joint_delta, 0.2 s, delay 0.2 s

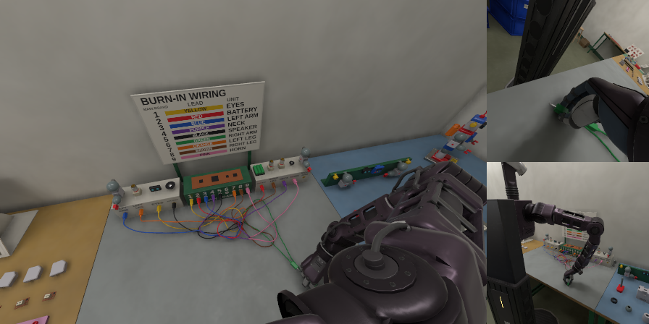R joints 46 79 -122 103 -45 25 52, 127 -302 12, -10 -2 -100, -15 99 0, 8, tips 12 29 104, 20 49 105, 5 51 104, -8 33 55, -18 32 49. Torso joints 752. Base. Head -28 46. Camera 120 -41 714, 61 -33 -72, -47 -88 0

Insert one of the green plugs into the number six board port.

R547528480544411512579492t502515495i498491497m499493497r500500496l501500497 B500500500
